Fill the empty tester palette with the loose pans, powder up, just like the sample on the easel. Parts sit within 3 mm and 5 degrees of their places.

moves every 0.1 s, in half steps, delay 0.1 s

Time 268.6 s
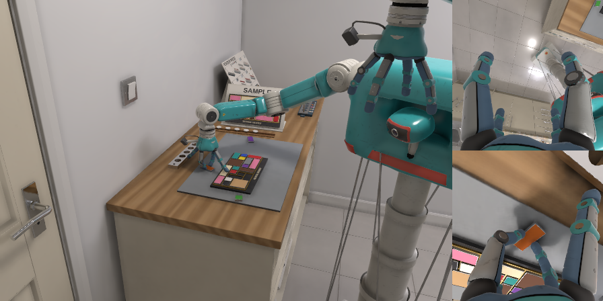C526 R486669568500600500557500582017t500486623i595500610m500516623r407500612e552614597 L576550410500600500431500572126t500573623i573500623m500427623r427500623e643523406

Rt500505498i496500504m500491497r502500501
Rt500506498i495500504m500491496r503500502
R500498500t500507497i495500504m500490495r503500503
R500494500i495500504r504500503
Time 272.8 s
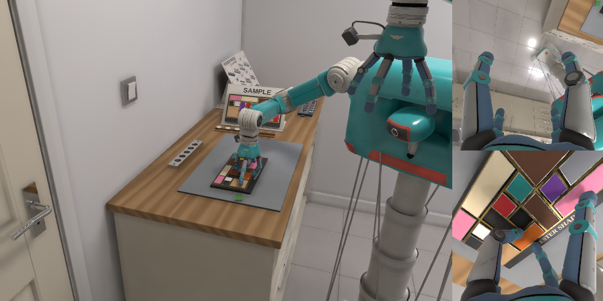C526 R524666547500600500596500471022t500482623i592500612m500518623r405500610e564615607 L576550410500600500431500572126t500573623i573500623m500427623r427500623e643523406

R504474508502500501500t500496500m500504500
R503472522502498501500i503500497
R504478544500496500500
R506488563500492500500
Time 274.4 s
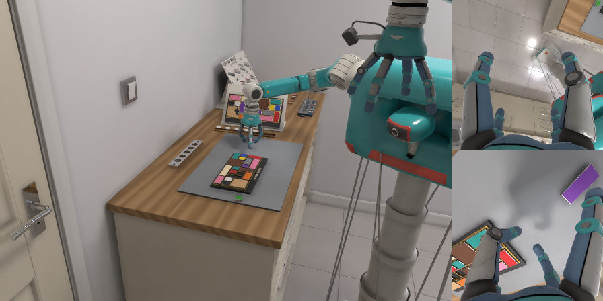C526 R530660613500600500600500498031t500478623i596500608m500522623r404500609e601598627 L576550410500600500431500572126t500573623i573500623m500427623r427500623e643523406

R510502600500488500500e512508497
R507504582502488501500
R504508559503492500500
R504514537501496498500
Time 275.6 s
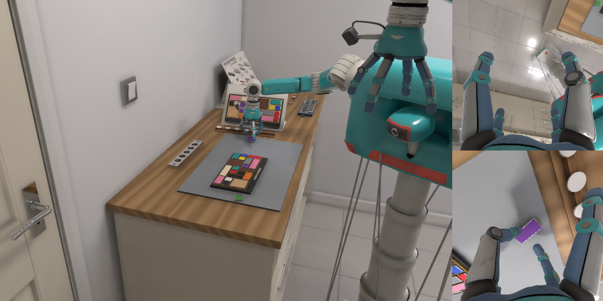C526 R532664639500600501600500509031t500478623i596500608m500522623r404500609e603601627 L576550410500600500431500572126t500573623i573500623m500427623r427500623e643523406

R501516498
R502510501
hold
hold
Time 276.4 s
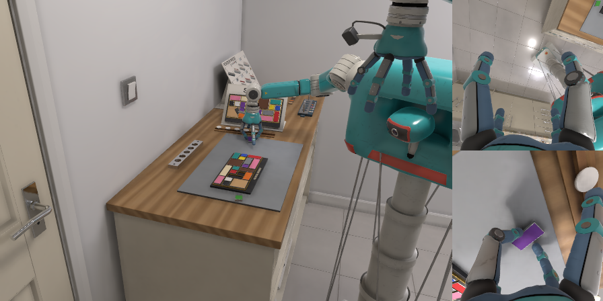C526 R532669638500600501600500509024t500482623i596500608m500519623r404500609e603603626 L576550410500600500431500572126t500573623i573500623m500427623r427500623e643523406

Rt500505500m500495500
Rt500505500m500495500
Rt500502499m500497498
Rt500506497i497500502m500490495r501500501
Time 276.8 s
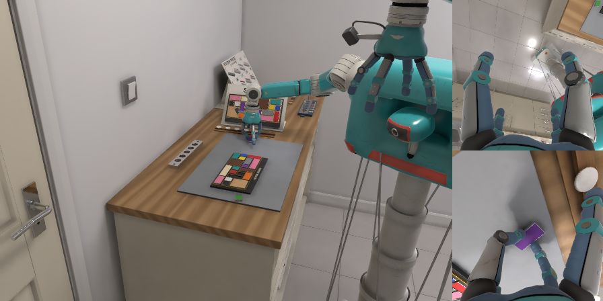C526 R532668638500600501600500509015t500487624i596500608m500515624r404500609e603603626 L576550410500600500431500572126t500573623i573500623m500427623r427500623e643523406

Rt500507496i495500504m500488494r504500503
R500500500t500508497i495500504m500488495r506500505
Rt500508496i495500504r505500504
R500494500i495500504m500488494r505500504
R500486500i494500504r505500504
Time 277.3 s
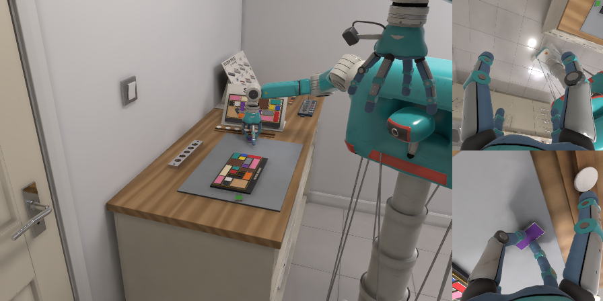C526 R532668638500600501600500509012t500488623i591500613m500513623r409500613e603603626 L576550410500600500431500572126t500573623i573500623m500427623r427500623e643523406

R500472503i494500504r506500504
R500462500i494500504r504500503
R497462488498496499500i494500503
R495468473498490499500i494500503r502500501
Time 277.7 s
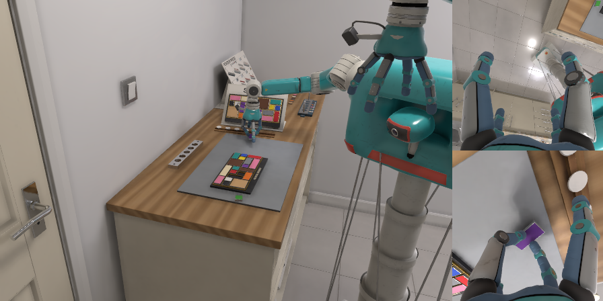C526 R532664638500600501600500509012t500488623i584500617m500513623r415500617e604600627 L576550410500600500431500572126t500573623i573500623m500427623r427500623e643523406

R490480454500482500500i494500503r501500500
R487492436500476500500e492508497
R483496418500470500500i496500502r502500501
R481498408500464500500r505500503
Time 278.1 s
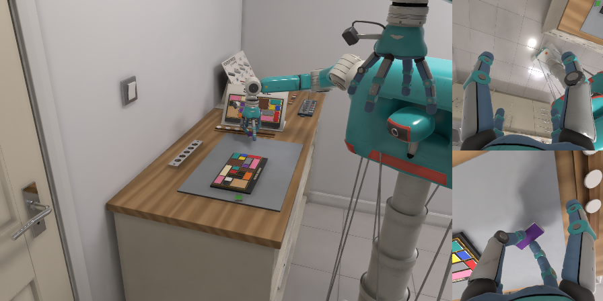C526 R530660629500600501598500520012t500488623i578500621m500513623r417500618e603599627 L576550410500600500431500572126t500573623i573500623m500427623r427500623e643523406

R479498404500462500500
R480498403498464499500
R480498403498464499500
R479498404500464500500
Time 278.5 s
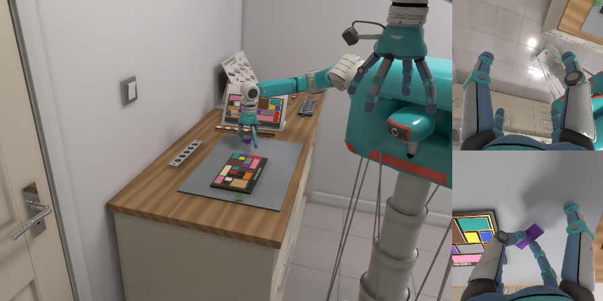C526 R526660609500600501589499546012t500488623i575500622m500513623r421500621e596600626 L576550410500600500431500572126t500573623i573500623m500427623r427500623e643523406

R479496404500464500500
R482496404499464502500
R482498404497464500500e441512479
R480498405498464499500e434512474
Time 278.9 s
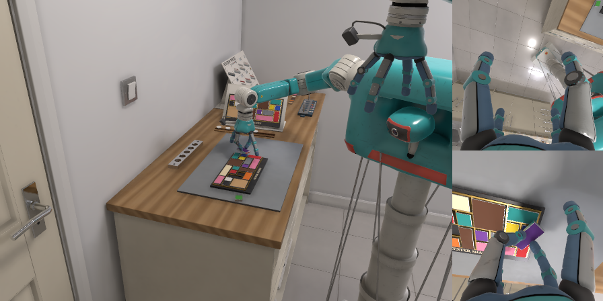C526 R522660588500600501573499568012t500488623i575500622m500513623r422500621e584601624 L576550410500600500431500572126t500573623i573500623m500427623r427500623e643523406

R479496404500464500500e429512467
R480496403500464500500
R481498401500464500500
R482498407498464499500
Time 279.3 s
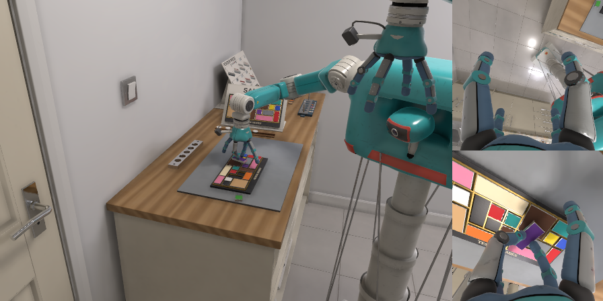C526 R517660568500600501553499585012t500488623i575500622m500513623r422500621e569603617 L576550410500600500431500572126t500573623i573500623m500427623r427500623e643523406

R484500421497468500500
R487506436499476502500
R492510458500484500500
R497512475498490499500
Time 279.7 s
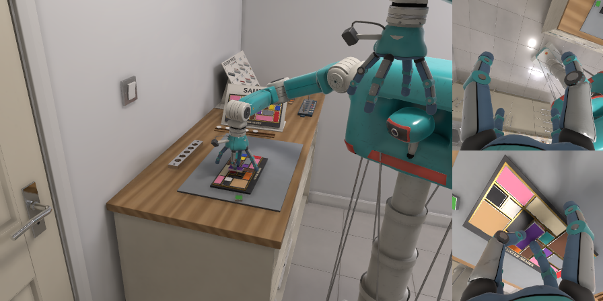C526 R513661550499600501532499595012t500488623i575500622m500513623r422500621e557605608 L576550410500600500431500572126t500573623i573500623m500427623r427500623e643523406

R500508490
hold
hold
hold
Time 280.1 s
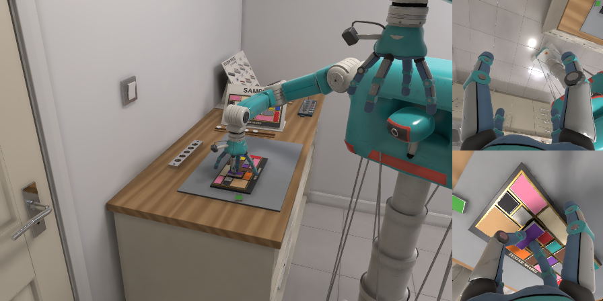C526 R513663547500600501528499596012t500488623i575500622m500513623r422500621e555607606 L576550410500600500431500572126t500573623i573500623m500427623r427500623e643523406

R500504503502502501500
R500508503
R500508500500502500500
R500506500
R502506501
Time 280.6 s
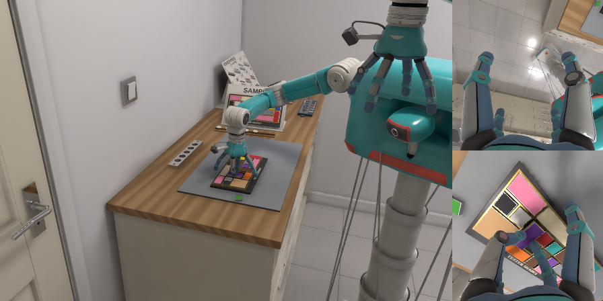C526 R513664547500600501529499596012t500488623i575500622m500513623r422500621e555608605 L576550410500600500431500572126t500573623i573500623m500427623r427500623e643523406

R502504501
R502502501
hold
hold
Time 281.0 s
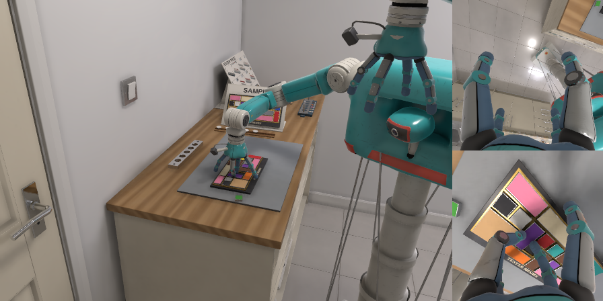C526 R513666547500600501529499596012t500488623i575500622m500513623r422500621e555608605 L576550410500600500431500572126t500573623i573500623m500427623r427500623e643523406

hold
Rt500507496i502500499m500489494r498500499
Rt500502498i510500495m500495497r492500495
Rt500496500i515500491m500502500r487500491
Rt500495500m500505500r488500492
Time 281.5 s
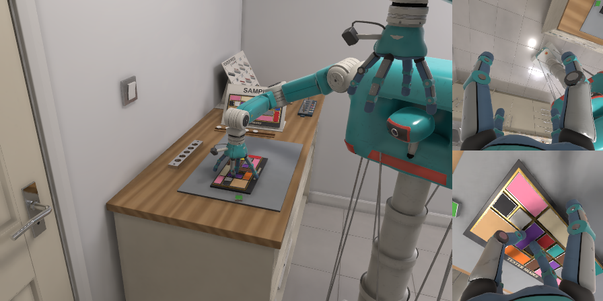C526 R513666547500600501529499596013t500487623i581500619m500513623r418500619e555608605 L576550410500600500431500572126t500573623i573500623m500427623r427500623e643523406

Rt500494501i511500492m500506501r489500492
Rt500497501m500504501r493500494
Rt500499500i505500496
Ri504500497r498500498
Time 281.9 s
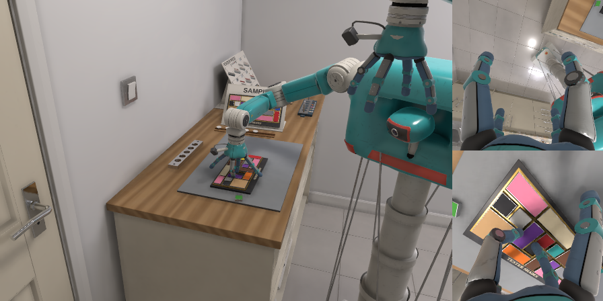C526 R513666547500600501529499596023t500481623i593500611m500518623r406500610e555608605 L576550410500600500431500572126t500573623i573500623m500427623r427500623e643523406

R502492501r498500498
R502482501r498500498e502500501
R502476494t500496500m500504500
R503474480499496502500
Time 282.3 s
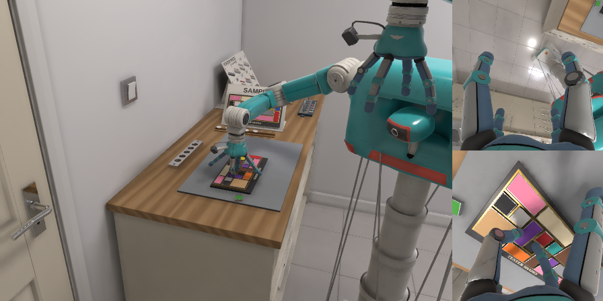C526 R513664547500600501529499596023t500482623i597500608m500518624r407500611e555608605 L576550410500600500431500572126t500573623i573500623m500427623r427500623e643523406

R504476460500490500500r498500498
R507486439500486500500
R509496421500482500500r498500498
R510498403500478500500r496500496
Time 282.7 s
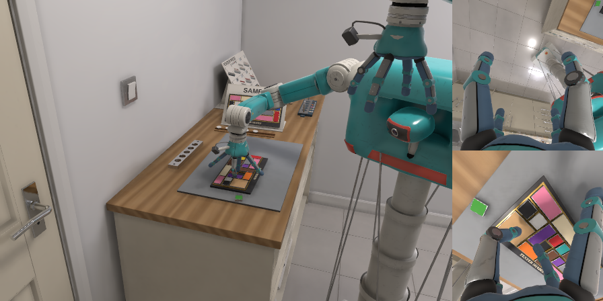C526 R514660537499600501522499598031t500478623i597500608m500522624r408500613e551609601 L576550410500600500431500572126t500573623i573500623m500427623r427500623e643523406

R512500405500478500500
R510504419500482500500e475530432
R507510442500488500500
R504514465500492500500
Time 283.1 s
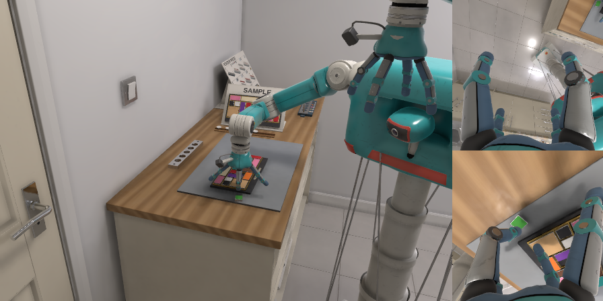C526 R515662519499600501507499600031t500478623i597500608m500522624r408500612e543614586 L576550410500600500431500572126t500573623i573500623m500427623r427500623e643523406

R502512484
R504506495
R503500500
hold
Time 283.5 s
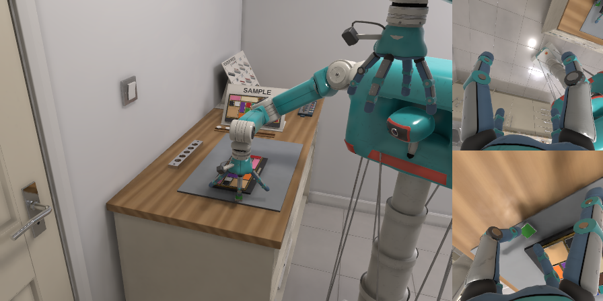C526 R516664515499600502505498600031t500478623i597500608m500522624r408500612e542617581 L576550410500600500431500572126t500573623i573500623m500427623r427500623e643523406

hold
R499510502
R498524503
R499524502
R500514500
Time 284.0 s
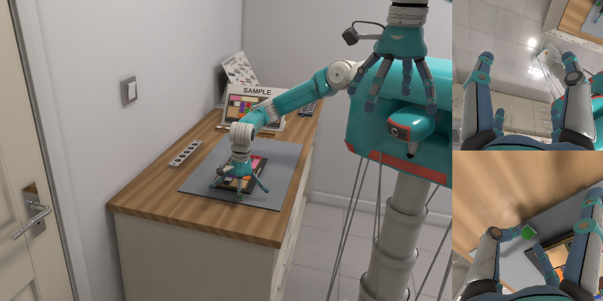C526 R515667515500600501505499600031t500478623i597500608m500522624r408500612e543617581 L576550410500600500431500572126t500573623i573500623m500427623r427500623e643523406

R502506501
R502504501
hold
hold
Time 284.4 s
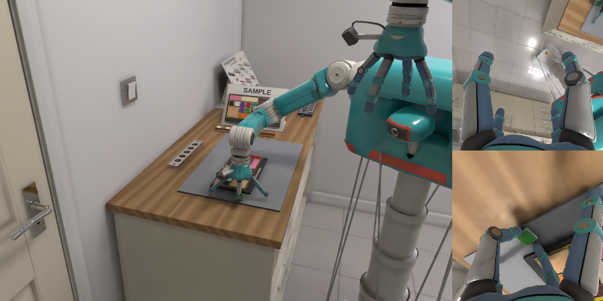C526 R515669515499600501505499600031t500478623i597500608m500522624r408500612e543618581 L576550410500600500431500572126t500573623i573500623m500427623r427500623e643523406

Rt500504500m500495499
Rt500505500m500494499
Rt500505500m500494500
Rt500505500m500495500
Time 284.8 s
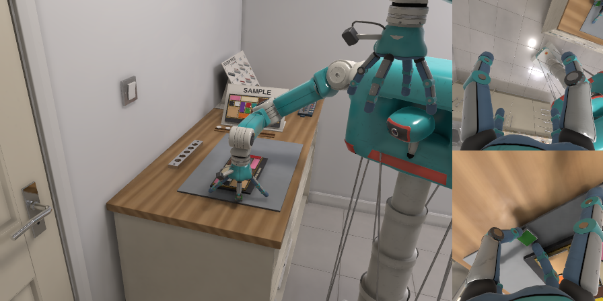C526 R515669515499600501505499600024t500481623i597500608m500519623r408500612e543618581 L576550410500600500431500572126t500573623i573500623m500427623r427500623e643523406

Rt500505500m500495500
Rt500503499i499500501m500496498
Rt500505497i497500502m500491495r498500498
Ri495500504r500500499
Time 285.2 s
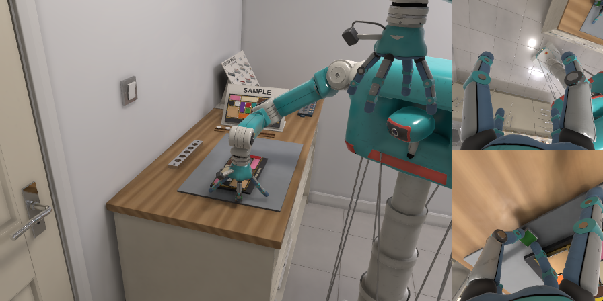C526 R515669515499600501505499600018t500484623i596500609m500516623r408500612e543618581 L576550410500600500431500572126t500573623i573500623m500427623r427500623e643523406

Rt500506497i495500504m500491496r501500501
Rt500505498i495500504m500491497r501500501
Rt500506498i495500504m500490496r502500501
R502492501t500506497i494500504r503500502
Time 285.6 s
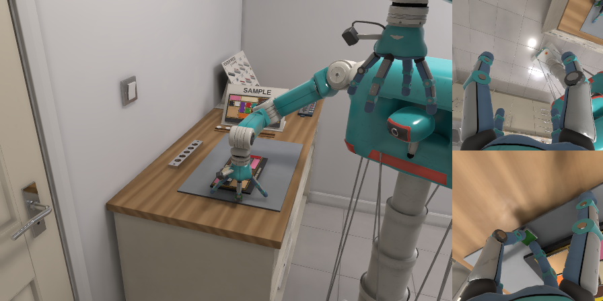C526 R515669515499600501505499600013t500487622i590500613m500513622r411500614e543618581 L576550410500600500431500572126t500573623i573500623m500427623r427500623e643523406

R502484501i494500504m500490495r503500502
R500472500i494500504r505500503
R500462503i494500503r505500503
R503460512i495500503r505500503
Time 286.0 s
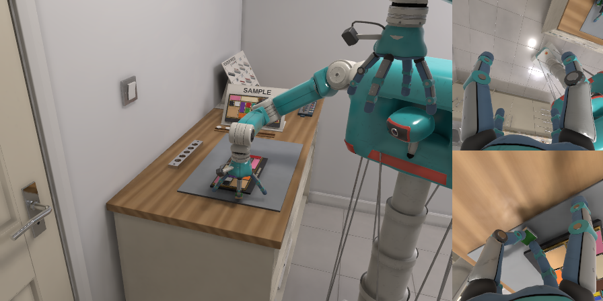C526 R515666515499600501505499600013t500486622i584500618m500513622r414500617e542617581 L576550410500600500431500572126t500573623i573500623m500427623r427500623e643523406

R503464525498504499500i496500502r504500502
R504478547498508499500i496500502r504500502e516488541
R505490565500512500500
R508498580500514500500i497500501r503500501
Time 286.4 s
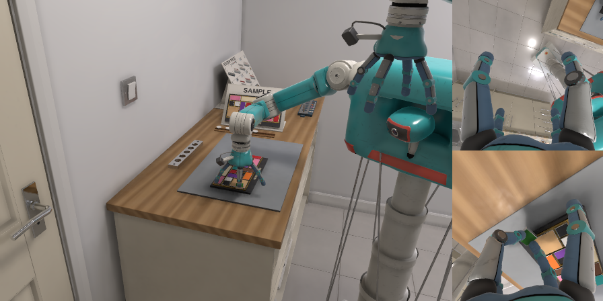C526 R516660522500600501509499600013t500486622i578500621m500513622r421500620e543614587 L576550410500600500431500572126t500573623i573500623m500427623r427500623e643523406

R508498590500516500500
R508498593500516500500r503500501
R507498592500516500500e551474568
R506502579502514501500
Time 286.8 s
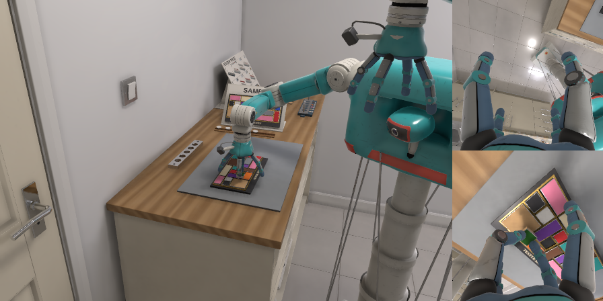C526 R518660541500600501520499598013t500486622i576500622m500513622r424500621e552608602 L576550410500600500431500572126t500573623i573500623m500427623r427500623e643523406

R506506563502512501500
R503510541500508500500
R503514525
R501510511
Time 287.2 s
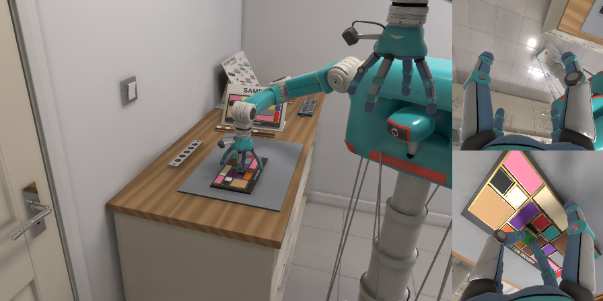C526 R519662553500600501528500596013t500486622i576500622m500513622r424500622e560605611 L576550410500600500431500572126t500573623i573500623m500427623r427500623e643523406

hold
hold
hold
R500502500500502500500
R500508500500504500500
